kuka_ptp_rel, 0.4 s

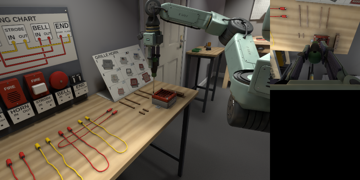R joints 59 119 -68 96 -59 105 31, 671 -22 238, 2 0 -100, 27 -96 1, 31. Torso joints 614. Base. Camera 130 483 449, 73 -52 -44, -60 -80 -6

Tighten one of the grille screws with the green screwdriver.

PTP_REL {A1 -0.03, A2 0.53, A3 -0.70, A4 -0.61, A5 0.45, A6 -0.43, A7 50.19}
GRIP(21.8)
